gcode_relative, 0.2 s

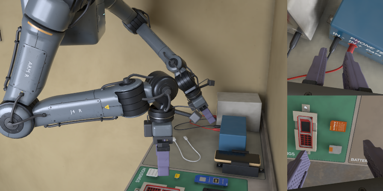R 247 -204 184, 1 1 -100, -2 -100 -1, 94. L 500 318 83, 55 -2 -83, -2 -100 1, 30. Base. Camera 188 -970 623, 2 95 -31, 100 -3 -3

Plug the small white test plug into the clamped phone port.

T2 G91 G1 X-14.3 Y-4.9 Z-0.8 A-0.1 B0.0 C11.9 S30.0
